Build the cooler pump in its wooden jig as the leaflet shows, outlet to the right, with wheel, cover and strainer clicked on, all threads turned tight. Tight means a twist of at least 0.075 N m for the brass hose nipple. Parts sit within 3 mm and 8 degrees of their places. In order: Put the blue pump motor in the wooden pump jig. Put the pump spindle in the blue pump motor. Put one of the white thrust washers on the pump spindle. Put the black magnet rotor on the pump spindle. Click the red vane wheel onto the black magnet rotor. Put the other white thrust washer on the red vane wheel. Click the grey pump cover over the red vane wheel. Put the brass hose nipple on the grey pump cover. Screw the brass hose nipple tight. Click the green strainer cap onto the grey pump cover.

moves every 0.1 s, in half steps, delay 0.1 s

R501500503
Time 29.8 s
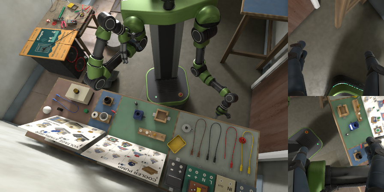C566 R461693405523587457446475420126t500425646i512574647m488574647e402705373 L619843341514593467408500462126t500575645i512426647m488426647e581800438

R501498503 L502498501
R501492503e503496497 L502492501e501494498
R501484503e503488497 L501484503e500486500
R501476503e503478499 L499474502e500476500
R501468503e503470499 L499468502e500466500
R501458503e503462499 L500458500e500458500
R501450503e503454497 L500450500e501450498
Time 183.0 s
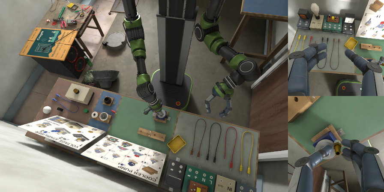C566 R491754335500600500432500573023t500482645i512523647m488522646e467677431 L565700313478571433405500531039t500529646i512472647m488472646e567679425

Ri500493499
hold
Ri500496500
Ri500498500
hold
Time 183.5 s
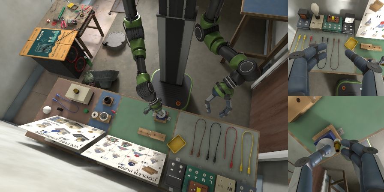C566 R491752335500600500432500573020t500481646i512518647m488518646e467678432 L565700313478571433405500531039t500529646i512472647m488472646e567679425

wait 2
R499496502
R499478502
R496456505500502500500
R472440509500508504500
R438436516499514511500t500497500i500503500m500503500
R402446521499522517500t500491500i500509500m500509500
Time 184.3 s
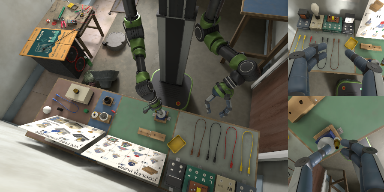C566 R490747336500600500432500574020t500481646i512518647m488518646e467678433 L565700313478571433405500531039t500529646i512472647m488472646e567679425

R376458527500528520500
R361468531501532522500
R354474530500534524500
R353476532499536526500
R353478532499536526500
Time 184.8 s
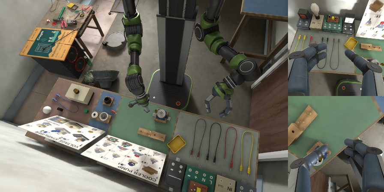C566 R467739340488599501447493584037t500472646i512527647m488527646e465679441 L565700313478571433405500531039t500529646i512472647m488472646e567679425

R353476532501534527500
R353476532502534525500
R354476530502534525500
R360478528500532524500
R376480525499528522500
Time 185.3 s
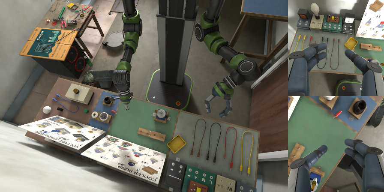C566 R439734346473596506470486594038t500472646i512527647m488527646e464679444 L565700313478571433405500531039t500529646i512472647m488472646e567679425

R400484521500524520500
R434490514
R465494508
hold
hold
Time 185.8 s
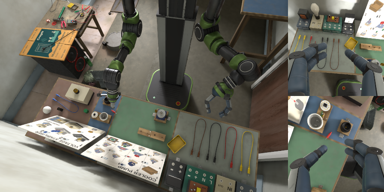C566 R420732349464593510485483598038t500472646i512527647m488527646e463679443 L565700313478571433405500531039t500529646i512472647m488472646e567679425

hold
hold
B503502500
B512508500
B526517500
R502500495 B538525500
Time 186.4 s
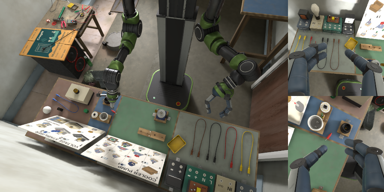C566 R420731348463592510486484598038t500472646i512527647m488527646e463679441 L565699312478570432405500531039t500529646i512472647m488472646e567679423

B544529500
B542528500
B535523500
B522515500
hold
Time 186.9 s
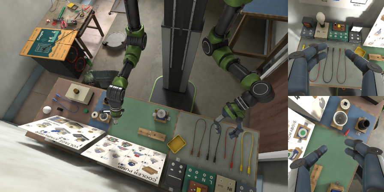C566 R427732322463592511486482597038t500472646i512527647m488527646e470679418 L573701286478571433405500531039t500529646i512472647m488472646e574679400

hold
hold
hold
hold
hold
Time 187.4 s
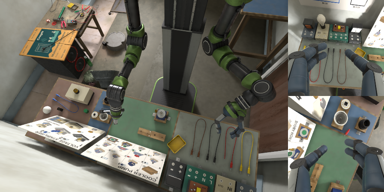C566 R427731324463592510486484598038t500472646i512527647m488527646e471679417 L572699288478570432405500531039t500529646i512472647m488472646e574679398

hold
hold
hold
hold
hold
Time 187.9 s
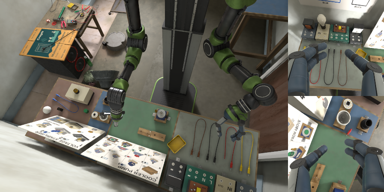C566 R428732322463592511486483598038t500472646i512527647m488527646e471679416 L573700285478571433405500531039t500529646i512472647m488472646e574679398

hold
hold
hold
R501504503 L501504503
R500516504e500518500 L500516504e500518500
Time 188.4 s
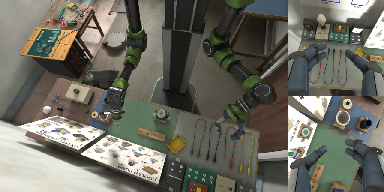C566 R427732322463592511486483598038t500472646i512527647m488527646e470679416 L573700286478571433405500531039t500529646i512472647m488472646e574679398

R500534504e500536500 L500532504e500536500
R500552504e500552500 L500552504e500552500
R499566502e500558500 L499566502e499558502
R500566500e500558500 L500566500e499558502
R500562500e500558500 L501564503e500558500
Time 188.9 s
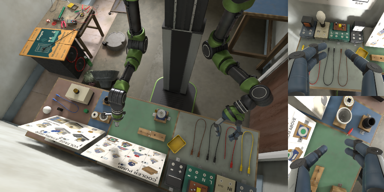C566 R427739322463592511486483598038t500472646i512527647m488527646e471685416 L573707286478571433405500531039t500529646i512472647m488472646e574685398

R502560501e500558500 L501560503e500558500
R501558503e500558500 L500556504e500558500
R501558503e500558500 L501556503e500558500
R501556503e500558500 L501554503e501558498
R499556502e500558500 L499556502e501558498
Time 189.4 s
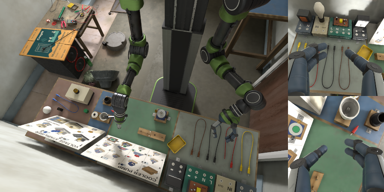C566 R427751322463592511486483598038t500472646i512527647m488527646e471697416 L573719286478571433405500531039t500529646i512472647m488472646e574696398

R499554502e500558500 L499554502e501558498
R499546502e500558500 L499546502e502558496
R501530503e500546500 L501532503e502546496
hold
hold
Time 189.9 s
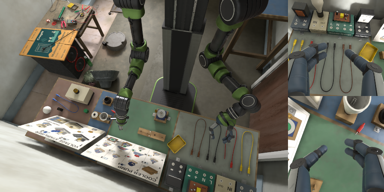C566 R427761322463592511486483598038t500472646i512527647m488527646e471708416 L573729286478571433405500531039t500529646i512472647m488472646e574707398

hold
hold
R481486509501504503500
R458468514501510507500
R429446525503516512500
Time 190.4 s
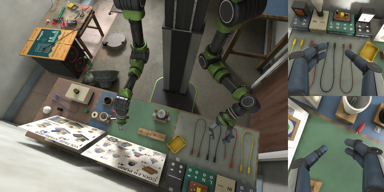C566 R426761323463592511487483598038t500472646i512527647m488527646e471709416 L573730286478571433405500531039t500529646i512472647m488472646e574709398

R408434533504522515500
R391430541505524518500
R380436546504528520500
R373448547505528522500
R367460551505530522500
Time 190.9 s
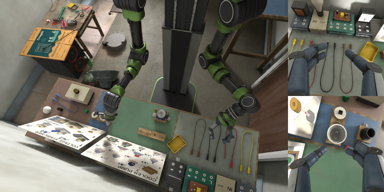C566 R407749329456588519503480598038t500472646i512527647m488527646e469709414 L573730286478571433405500531039t500529646i512472647m488472646e574709398

R365478550507530523500
R362494551506532525500
R365514550506532525500
R365530550506530525500
R373546547505528522500
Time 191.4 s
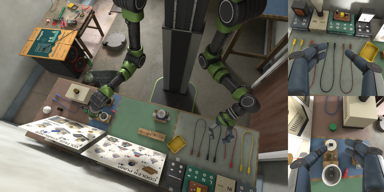C566 R381746339449579533527478594038t500472646i512527647m488527646e463708409 L573730286478571433405500531039t500529646i512472647m488472646e574709398

R381556544504526520500
R399556538503522517500
R422550530504518515500
R452534518
R476518509
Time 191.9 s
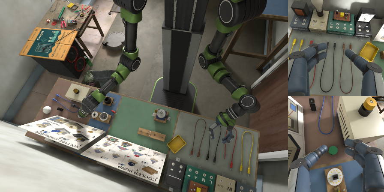C566 R360756347446572544544479587038t500472646i512527647m488527646e455706403 L573730286478571433405500531039t500529646i512472647m488472646e574709398

hold
hold
hold
R502516501
R504536500499500502500
R504558500
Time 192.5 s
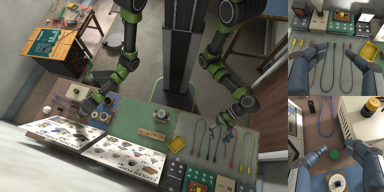C566 R358758348446571545545480587038t500472646i512527647m488527646e454705402 L573730286478571433405500531039t500529646i512472647m488472646e574709398

R504568500
R504564500
R504552502
R504534502
hold
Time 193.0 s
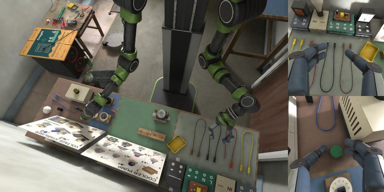C566 R358769347445570545546480587038t500472646i512527647m488527646e452704400 L573730286478571433405500531039t500529646i512472647m488472646e574709398

hold
Rt500505500i500495500m500496500
hold
Rt500506500i500495500m500495500
Rt500506500i500495500m500495500
